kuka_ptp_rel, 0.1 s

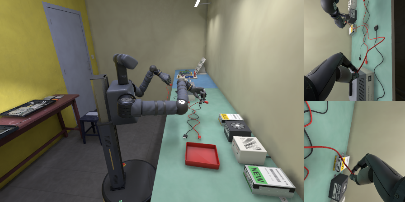R joints 83 4 -74 82 19 -104 16, 643 -28 172, 32 -72 -62, 91 41 -1, 0, tips 15 37 125, 16 54 126, 6 44 67, -10 41 60, -21 40 54. L joints 25 55 22 124 74 -97 -44, 463 394 208, 52 32 -79, -53 85 0, 0, tips 15 -38 125, 16 -53 126, 6 -44 67, -10 -42 59, -21 -40 54. Torso joints 586. Base. Camera 147 -1059 627, 8 93 -37, 99 -12 -6

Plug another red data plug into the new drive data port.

R: GRIP(0.2)
